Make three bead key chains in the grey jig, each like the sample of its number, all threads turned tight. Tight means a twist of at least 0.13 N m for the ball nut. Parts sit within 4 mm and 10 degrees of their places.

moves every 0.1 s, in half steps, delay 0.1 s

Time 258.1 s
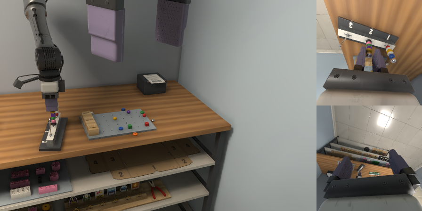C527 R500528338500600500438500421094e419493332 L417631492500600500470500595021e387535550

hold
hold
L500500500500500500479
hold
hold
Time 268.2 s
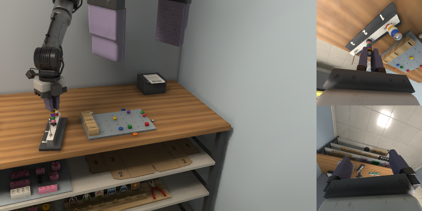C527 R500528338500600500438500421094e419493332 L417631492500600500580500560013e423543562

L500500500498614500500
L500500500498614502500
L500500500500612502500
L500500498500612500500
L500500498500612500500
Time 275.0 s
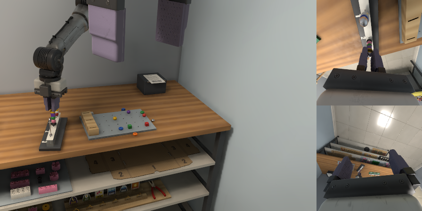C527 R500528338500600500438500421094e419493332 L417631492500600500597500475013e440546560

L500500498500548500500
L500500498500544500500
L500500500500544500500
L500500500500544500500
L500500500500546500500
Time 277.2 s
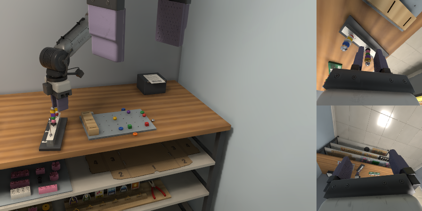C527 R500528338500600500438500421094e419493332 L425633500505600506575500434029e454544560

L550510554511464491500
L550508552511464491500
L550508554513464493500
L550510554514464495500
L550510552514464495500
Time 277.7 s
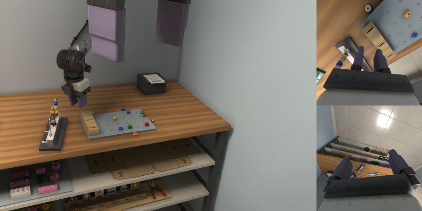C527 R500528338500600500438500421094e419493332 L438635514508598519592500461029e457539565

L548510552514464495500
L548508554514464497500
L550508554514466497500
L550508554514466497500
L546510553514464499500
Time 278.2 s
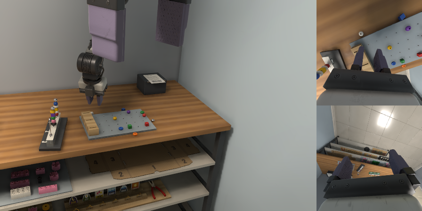C527 R500528338500600500438500421094e419493332 L451637528503595532600500492029e461534568

L546508553514464501500
L548508552514464501500
L548508552514464503500
L546508553514464503500
L546508551514464503500
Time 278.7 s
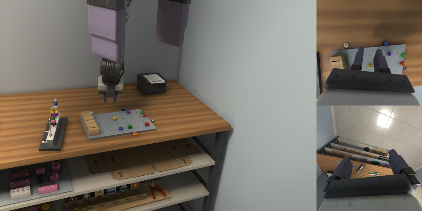C527 R500528338500600500438500421094e419493332 L463640542489590543597500525029e465531569

L542508547512468503500
L537506543510470505500
L529504534508476505500
L522504522506484504500
L511502509
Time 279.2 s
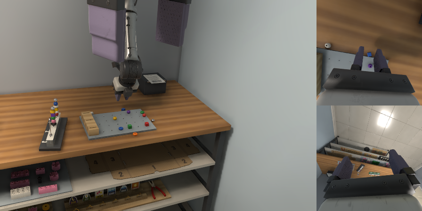C527 R500528338500600500438500421094e419493332 L472641551475585546589501546029e468531568

L502502504502498500500
hold
L500500500
L500506498500502500500
L502532500500508500500
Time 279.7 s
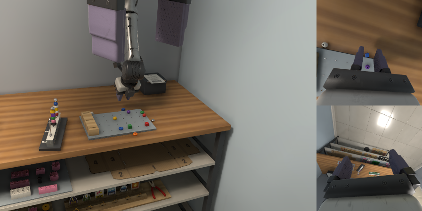C527 R500528338500600500438500421094e419493332 L473642552475585547588500548029e468532568

L502556500500512500500
L500560498500510500500
L502548498
L502526500
hold
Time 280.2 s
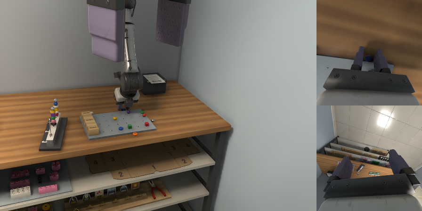C527 R500528338500600500438500421094e419493332 L473654552477585548591500542029e465541560

L500500500500502500500
hold
L500500500500500500472
hold
hold
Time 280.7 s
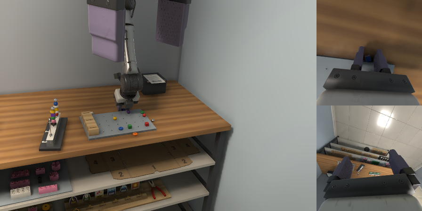C527 R500528338500600500438500421094e419493332 L473654552478585548591500542029e465541560

hold
hold
hold
hold
hold
Le508498499
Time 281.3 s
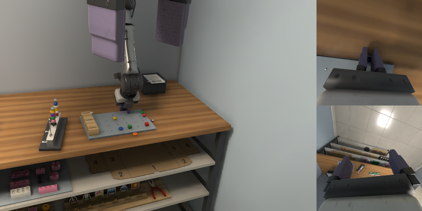C527 R500528338500600500438500421094e419493332 L473654552478585548591500542013e465541560

Le520494496
Le532492494
Le535490491
Le537490491
Le535492489
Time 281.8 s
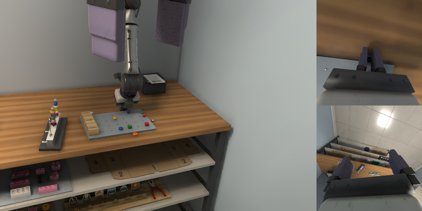C527 R500528338500600500438500421094e419493332 L473654552478585548591500542013e473539558

Le535492489
L500494500e534486493
L500464500e531468514
L498436496498498498500
L489422485492492497500
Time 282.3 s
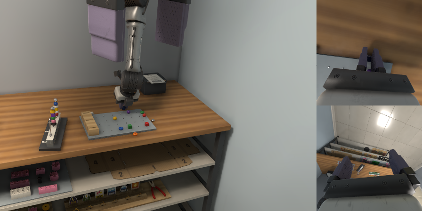C527 R500528338500600500438500421094e419493332 L473647552478585548591500542013e481532560

L475430468483486493500
L466454454479480490500
L462478447475476486500
L459492443475474484500
L462494445475474482500
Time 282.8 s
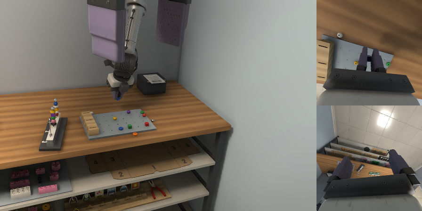C527 R500528338500600500438500421094e419493332 L465636540481594528582500557013e481522568

L462496445477476482500
L462494445476476480500
L464494445478476480500
L464494447478474480500
L466494447480474477500
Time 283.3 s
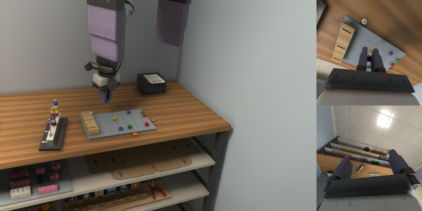C527 R500528338500600500438500421094e419493332 L455635526494600505567500574013e471524572

L464492447480476475500
L464492447482476475500
L466490447484474475500e418526502
L466490447484474473500e413526497
L466490447486476473500e405528493
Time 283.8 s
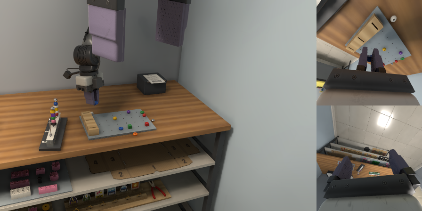C527 R500528338500600500438500421094e419493332 L446633512517598491549500587013e451530574

L464492449488476473500e397528486
L466492451488476471500
L468490450490476471500
L466490451490476471500
L466488451492476471500
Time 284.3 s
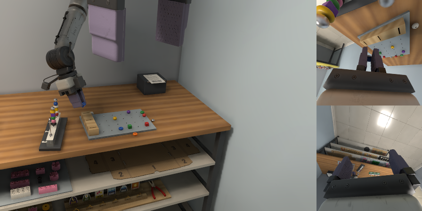C527 R500528338500600500438500421094e419493332 L438631501540591487531500595013e429536570

L464488451494476470500e412524451
L466488451494474470500
L466488451496474470500
L464488453498476470500
L464488453500476470500
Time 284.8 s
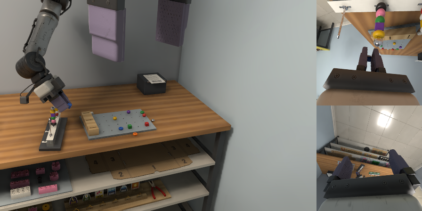C527 R500528338500600500438500421094e419493332 L428627487567574496506500600013e402543553

L466488452500476470500
L466490454502476470500
L467494458502476472500
L469502462502480476500
L482520475503488486500
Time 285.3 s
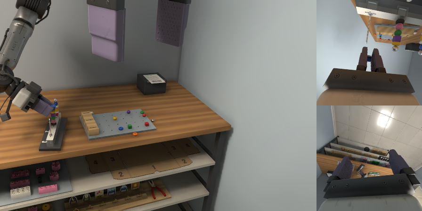C527 R500528338500600500438500421094e419493332 L419626476583555512485500599013e390548533

L493534490
L500526500500498500500
hold
hold
L500500502
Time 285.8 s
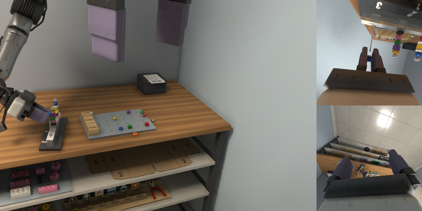C527 R500528338500600500438500421094e419493332 L418630475583553515483500599013e390550527

hold
hold
L498502500
L498506500
L498510500
L500510500
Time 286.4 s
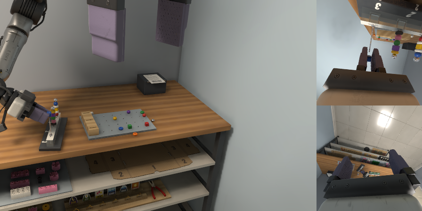C527 R500528338500600500438500421094e419493332 L418631475583553515483500599013e391551527

L500510500
L500510500
L500508498
L500508498
L500506500
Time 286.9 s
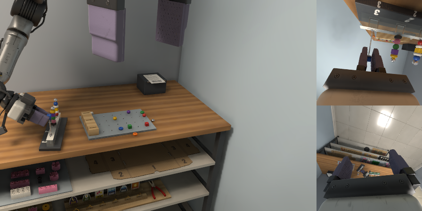C527 R500528338500600500438500421094e419493332 L418633475583553515483500599013e391552525

hold
hold
L500518500
L500534500
L500542500
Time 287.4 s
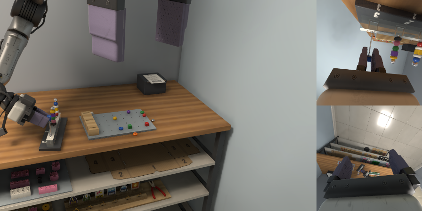C527 R500528338500600500438500421094e419493332 L418636475584553515483500599013e393553522

L500536500500500500500
L500522500
hold
hold
hold
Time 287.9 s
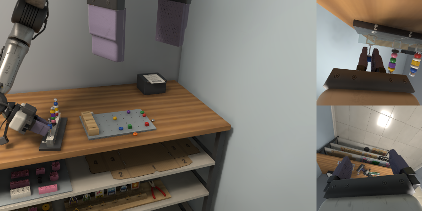C527 R500528338500600500438500421094e419493332 L418642475584553515483500599013e394555518

L500500500500500500515
hold
hold
hold
hold
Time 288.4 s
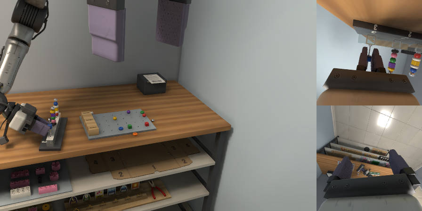C527 R500528338500600500438500421094e419493332 L418642475584553515483500599021e394555518

hold
L500482500
L500450500
L498420502
L500400502500502500500
